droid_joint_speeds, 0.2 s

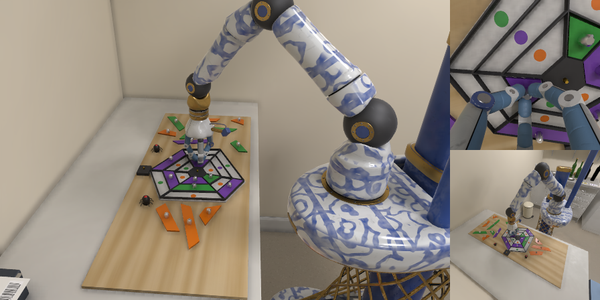R joints 45 45 -1 98 1 37 -74, 397 -352 37, 0 0 -100, 89 46 0, 8, tips 0 -9 147, 11 7 147, -12 7 146. Torso joints 533. Base. Camera 521 655 675, -17 -84 -51, -98 19 2

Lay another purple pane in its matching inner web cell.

[0.00, 0.04, 0.00, -0.02, 0.00, -0.02, 0.00, 1.00, 0.000, -0.028, 0.017, 0.035, 0.025, 0.020, -0.032, 0.023, 0.020, 0.000, 0.000, 0.000, 0.00]
